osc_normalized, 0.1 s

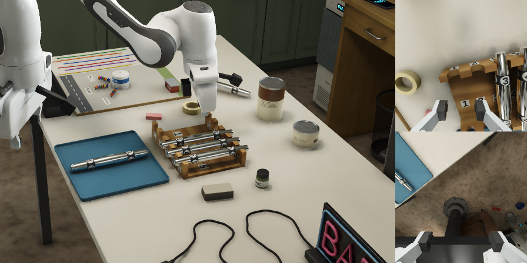R 576 -95 258, 0 0 -100, 0 -100 0, 80. L 851 404 84, 9 3 -100, 34 -94 0, 38. Camera 1062 -1130 924, -12 85 -51, 98 17 5

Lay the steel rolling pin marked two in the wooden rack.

[0.000, 0.001, 0.000, 0.000, 0.000, 0.000, -1.00, -0.005, 0.148, 0.000, 0.009, -0.040, -0.088, 0.04]
